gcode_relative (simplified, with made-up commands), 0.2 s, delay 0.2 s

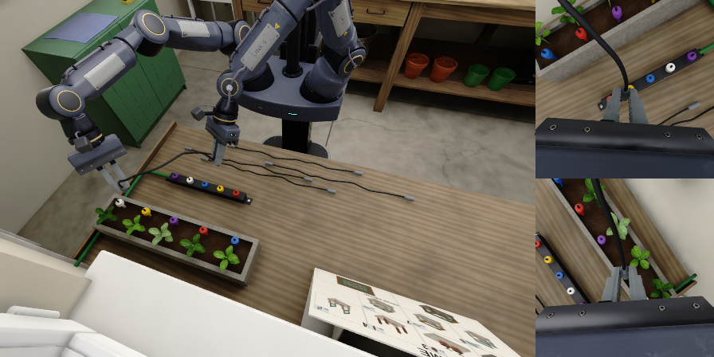R 722 -255 238, 30 32 -90, 85 -52 10, 11. L 534 -82 177, 52 -16 -84, -53 -83 -17, 11. Base. Camera 913 250 776, -50 -22 -84, -32 94 -6

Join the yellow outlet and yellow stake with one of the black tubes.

T1 G91 G1 X-0.9 Y-2.1 Z-27.1 A6.8 B-2.4 C-2.7 S0.0
T2 G91 G1 X5.7 Y-2.2 Z-28.3 A-4.8 B-2.7 C3.3 S0.0
